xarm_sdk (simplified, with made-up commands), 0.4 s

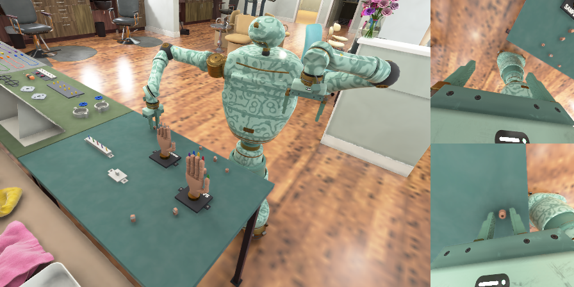R 290 -504 21, 0 0 -100, -97 25 0, 32. L 391 223 343, 0 1 -100, 0 -100 -1, 110. Base. Camera 1255 195 749, -77 -26 -58, -37 93 7
right.set_servo_cartesian([290.4, -503.7, 20.6, -180.0, -0.1, -104.7])
right.set_gripper_position(248)
left.set_servo_cartesian([390.7, 222.5, 343.1, -179.6, 0.1, 0.0])
left.set_gripper_position(850)
base.move(0.0, 0.0, 0.0)

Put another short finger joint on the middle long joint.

right.set_servo_cartesian([290.3, -503.5, 16.2, -179.9, -0.1, -105.0])
left.set_servo_cartesian([390.4, 222.6, 343.2, -179.6, 0.1, 0.0])
base.move(0.3, 0.0, 0.0)
